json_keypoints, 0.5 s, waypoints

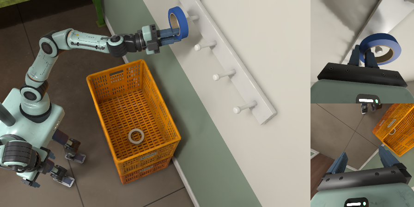R 286 -174 1257, 0 0 -100, 0 100 0, 94. L 562 416 1458, 86 48 16, -29 21 93, 20. Camera 664 -239 2237, -9 42 -90, 94 35 6
{"right": {"points": [285.6, -174.0, 1377.5, 285.7, -230.9, 1257.4, 285.8, -116.9, 1257.6]}, "left": {"points": [458.7, 358.0, 1438.4, 556.1, 420.3, 1476.2, 567.8, 411.8, 1439.0]}}

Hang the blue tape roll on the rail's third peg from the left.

{"right": {"points": [285.9, -173.9, 1376.6, 286.0, -230.6, 1256.5, 286.1, -116.6, 1256.7]}, "left": {"points": [495.4, 397.0, 1421.1, 595.8, 457.3, 1448.9, 601.6, 453.1, 1430.3]}}
